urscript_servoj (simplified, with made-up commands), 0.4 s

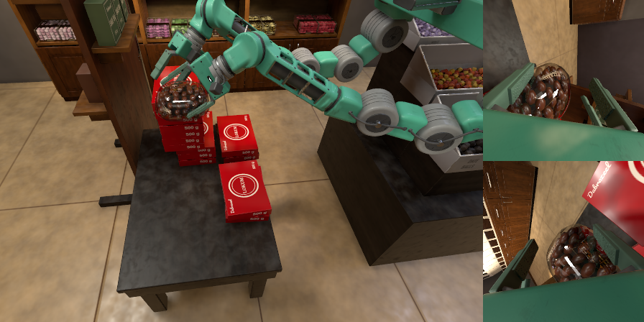R joints 8 44 34 48 46 -100 -96, 764 -284 479, 69 16 -70, -57 -48 -67, 104. L joints -32 53 32 30 2 -73 112, 749 -144 499, 82 -17 -55, 45 -42 79, 104. Torso joints 10. Base. Camera 806 514 940, -24 -63 -74, -94 33 3
right: servoj([0.1462, 0.7634, 0.5978, 0.8400, 0.8056, -1.7458, -1.6834])
right: rq_move(0)
left: servoj([-0.5511, 0.9320, 0.5620, 0.5310, 0.0292, -1.2810, 1.9571])
left: rq_move(0)
set_torso([0.010])
set_base([0.000, 0.000, 0.0000])

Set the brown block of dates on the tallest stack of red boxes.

right: servoj([0.1417, 0.7708, 0.5987, 0.8301, 0.8530, -1.7307, -1.6500])
left: servoj([-0.5552, 0.9272, 0.5588, 0.5385, 0.0629, -1.2321, 1.9702])
set_base([-0.002, -0.008, -0.0062])
